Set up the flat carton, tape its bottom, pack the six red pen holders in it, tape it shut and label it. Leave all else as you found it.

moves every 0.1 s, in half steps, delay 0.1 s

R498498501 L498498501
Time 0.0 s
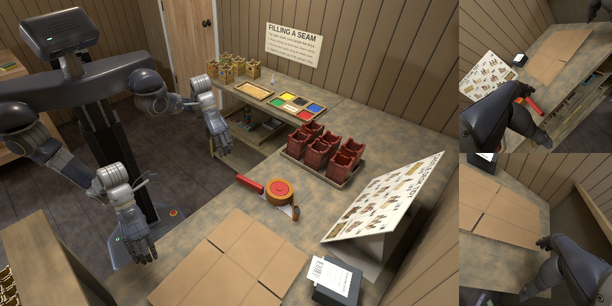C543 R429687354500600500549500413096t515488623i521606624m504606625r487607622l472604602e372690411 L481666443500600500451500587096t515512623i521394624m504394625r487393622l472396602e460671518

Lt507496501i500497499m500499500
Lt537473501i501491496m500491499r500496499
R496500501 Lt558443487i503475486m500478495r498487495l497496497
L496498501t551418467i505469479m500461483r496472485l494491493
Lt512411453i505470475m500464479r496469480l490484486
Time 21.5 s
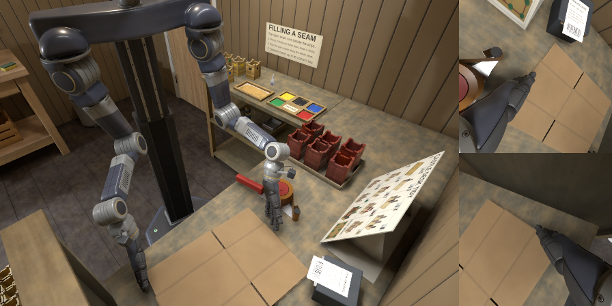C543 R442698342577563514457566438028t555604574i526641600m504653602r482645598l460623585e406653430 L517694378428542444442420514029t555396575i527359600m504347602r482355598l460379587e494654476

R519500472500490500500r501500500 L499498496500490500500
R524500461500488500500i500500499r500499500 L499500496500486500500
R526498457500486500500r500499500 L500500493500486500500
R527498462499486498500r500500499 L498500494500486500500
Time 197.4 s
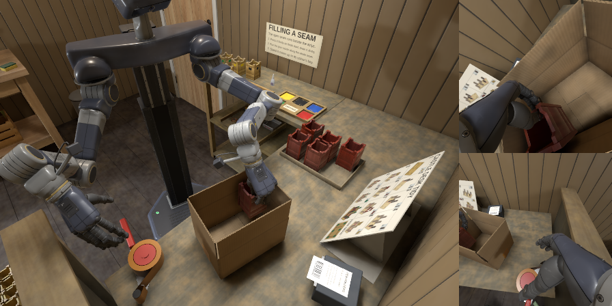C543 R421641346537586536550514415096t515488623i521606624m504607625r487607622l471605602e371651398 L517678382500598519449484584003t516462624i524445626m507445626r490457556l478458551e533639467

L497556507
L499540506
L498528504
L498524504
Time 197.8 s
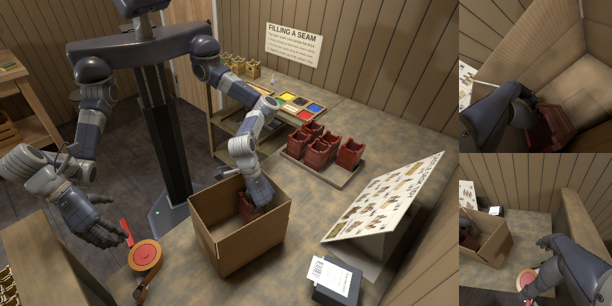C543 R421641346537586536550514415096t515488623i521606624m504607625r487607622l471605602e371652398 L517688383500598519449484584003t516462624i524445626m507445626r490457556l478458551e532644469

L498516504
L499510506
L500504503
hold
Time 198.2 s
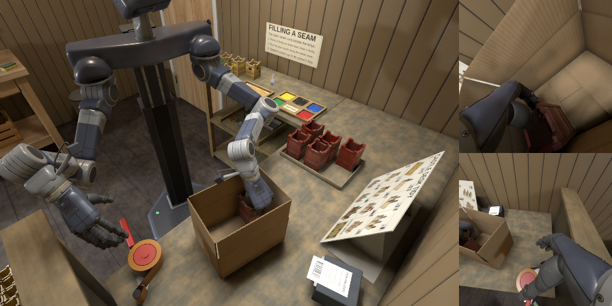C543 R421641346537586536550514415096t515488623i521606624m504607625r487607622l471605602e371652398 L516691383500598519449484584003t516462624i524445626m507445626r490457556l478458551e531646470

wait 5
Lt502478491m499508496
hold
hold
hold
hold
Lt501488496i499506498m499504498
Lt500499500i500501500m500501500
Lt500501500i500499500m500499500
Lt500502500i500497500m500497500
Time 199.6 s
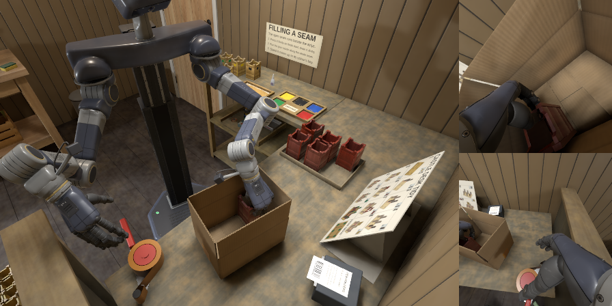C543 R421641346537586536550514415096t515488623i521606624m504607625r487607622l471605602e371652398 L516691383500598519449484584005t516464625i524444626m506445626r490457556l478458551e531646469

Lt500503500i500496500m500496500
Lt500505500i500493500m500493500r500501502l500501501
L500498503499498498500i500495500m500495500r500501504l500502504
L500498503t500502500l501503504
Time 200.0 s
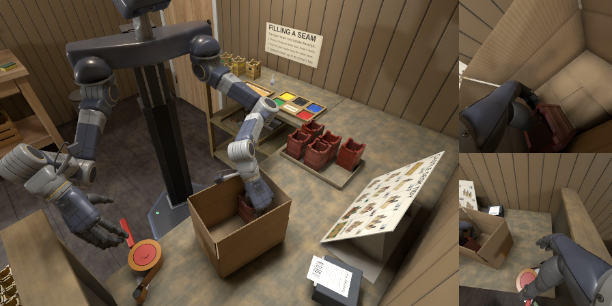C543 R421641346537586536550514415096t515488623i521606624m504607625r487607622l471605602e371652398 L516691383501598519448484584016t516469625i524438626m506438626r490458558l478459552e531646469

L500500503500500500500r500501506l501501505
Lt499499500i500501500
L500498503r500500504l500500503
Lr500500502
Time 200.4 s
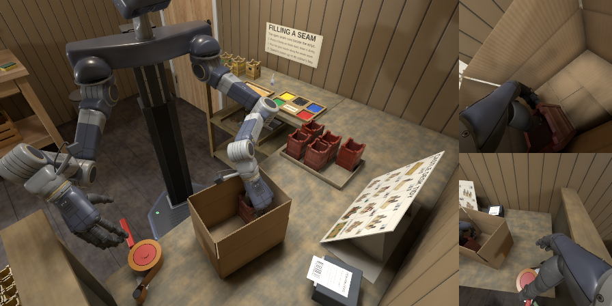C543 R421641346537586536550514415096t515488623i521606624m504607625r487607622l471605602e371652398 L516691383501598519448484584016t515469625i524438626m506437626r490459564l479461558e531646469

Lr500500502l500500502
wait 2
L500496503r500501501
L500492503
L501484502
L501472502
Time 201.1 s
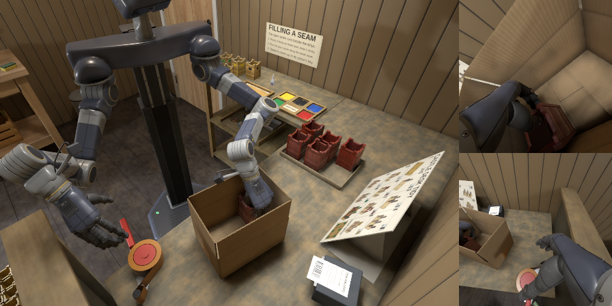C543 R421641346537586536550514415096t515488623i521606624m504607625r487607622l471605602e371652398 L516690383501598519448484584016t515469625i524438626m506437626r490460566l478461559e531645469

L498458501
L498444501e506470488
L497426500e507458483
L497410495e504452478
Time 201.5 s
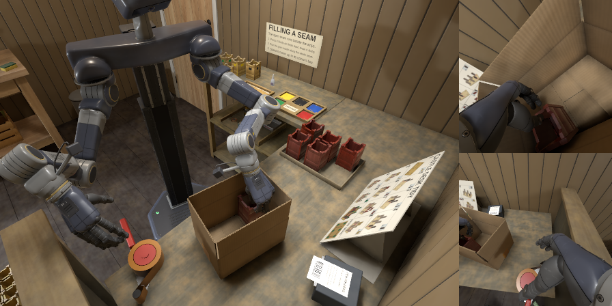C543 R421641346537586536550514415096t515488623i521606624m504607625r487607622l471605602e371652398 L516680383501598519448484584016t515469625i524438626m506437626r490460566l478461559e533639467

L493398490e497444468
L496398491e495442469
L502406496e497448478
L516424513498498501500e507460495
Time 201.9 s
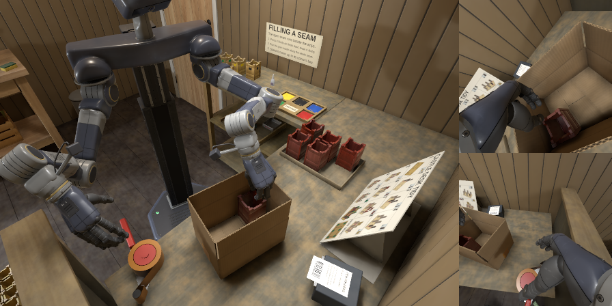C543 R421641346537586536550514415096t515488623i521606624m504607625r487607622l471605602e371652398 L516659381501598519448484584016t515469625i524438626m506437626r490460566l478461559e533627462

L540450536498496501500
L560472558500496503500
L573488573500496503500
L579498581500494503500
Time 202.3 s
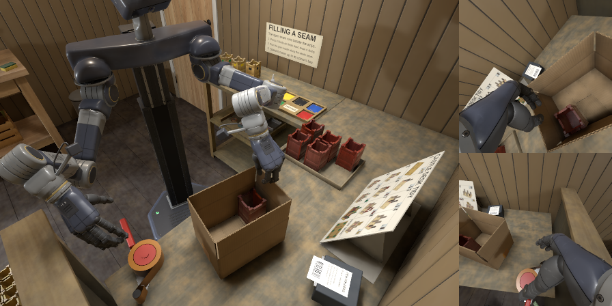C543 R421641346537586536550514415096t515488623i521606624m504607625r487607622l471605602e371652398 L525649389499598518446484583016t515469625i524438626m506437626r490460566l478461559e540627472

L580500583498494504500e535518581
L579500581500494503500e530514584
L579502581498494501500e522516580
L579504581498494501500e516520582
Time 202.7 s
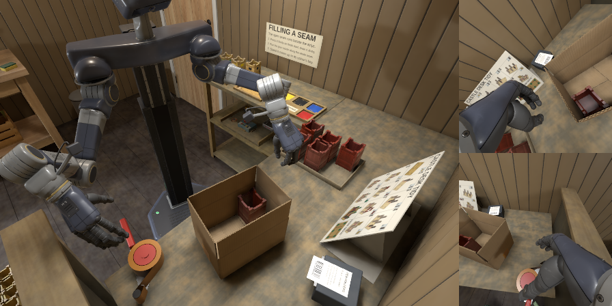C543 R421641346537586536550514415096t515488623i521606624m504607625r487607622l471605602e371652398 L543649407496599516443484580016t515469625i524438626m506437626r490460566l478461559e546631491

L579510581500494503500e509522579
L581514580500494503500e503522574
L579518581500494503500e497524573
L578518580500494503500e494522568
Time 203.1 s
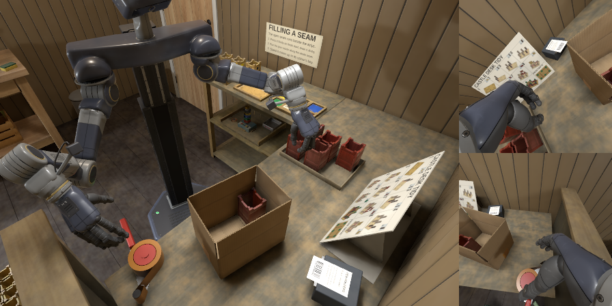C543 R421641346537586536550514415096t515488623i521606624m504607625r487607622l471605602e371651398 L560652425494599515439484578016t515469625i524438626m506437626r490460566l478461559e547636508

L578520580498494501500e490520563
L578520580498494501500e488518560
L576520581498494501500e488512552
L574520578500494503500
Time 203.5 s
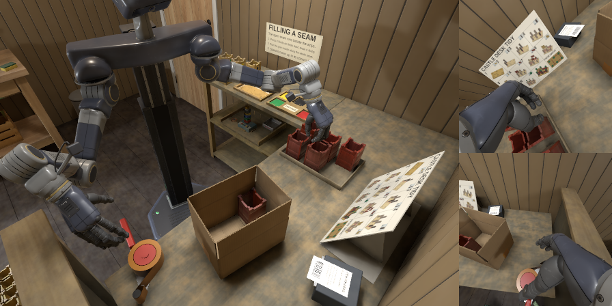C543 R421641346537586536550514415096t515488623i521606624m504607625r487607622l471605602e371652398 L577656443491599513436484575016t515469625i524438626m506437626r490460566l478461559e544640522

L570518573500494503500
L560516561498494501500
L542510546
L525506529500498500500
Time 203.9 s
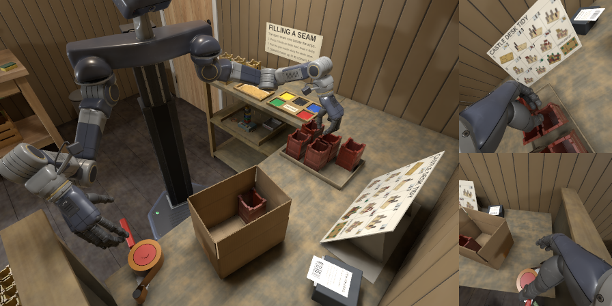C543 R422641346537586536550514415096t515488623i521606624m504607625r487607622l471605602e371651398 L592660457488599512433483573016t515469625i524438626m506437626r490460566l478461559e542642528

L509502513
hold
hold
hold
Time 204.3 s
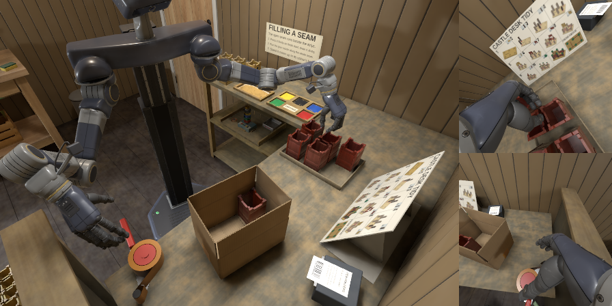C543 R422641346537586536550514415096t515488623i521606624m504607625r487607622l471605602e371651398 L594661460488599512433483572016t515469625i524438626m506437626r490460566l478461559e542642528

hold
L497498500
hold
L497496500
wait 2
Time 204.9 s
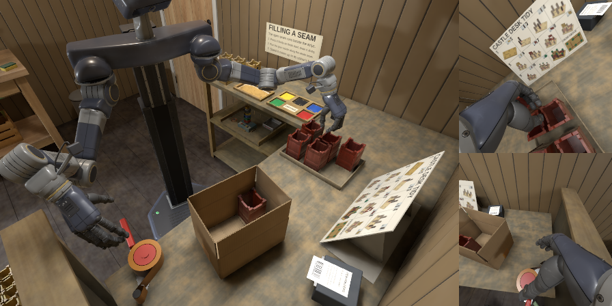C543 R422641346537586536550514415096t515488623i521606624m504607625r487607622l471605602e371651398 L594661459488599512433483572016t515469625i524438626m506437626r490460566l478461559e542642528

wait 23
L500514497
L504532492e496510498
L509552489
L513564484
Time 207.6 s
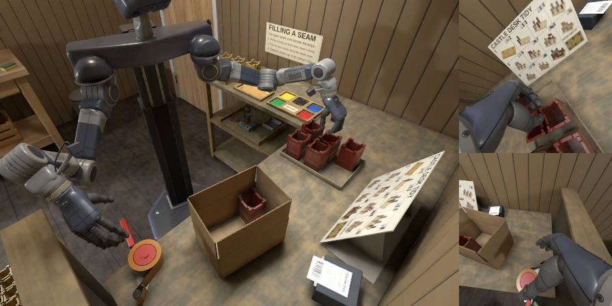C543 R421641346537586536550514415096t515488623i521606624m504607625r487607622l471605602e371651398 L595666458488599512433483572016t515469625i524438626m506437626r490460566l478461559e541644527

L513572484
L512570486
L506558491
L501546494499502498500e492516496
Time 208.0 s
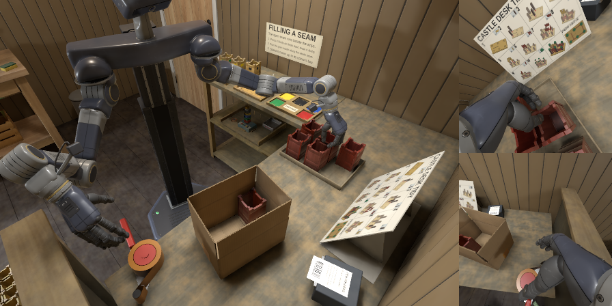C543 R422641346537586536550514415096t515488623i521606624m504607625r487607622l471605602e371651398 L598681455488599512433483572016t515469625i524438626m506437626r490460566l478461559e539650524

L500536500e493512500
L500530503e494512499
L498522501
L497514502
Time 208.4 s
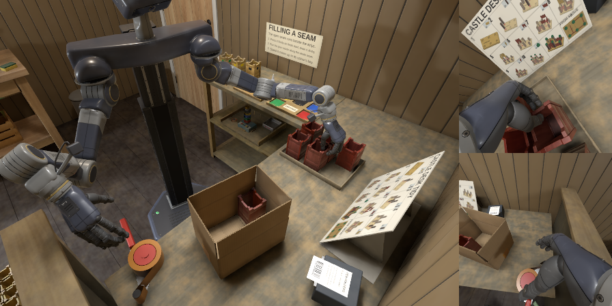C543 R421641346537586536550514415096t515488623i521606624m504607625r487607622l471605602e371652398 L599689454489599512434484573016t515469625i524438626m506437626r490460566l478461559e537653524

L497506502
hold
L498498501
hold
hold
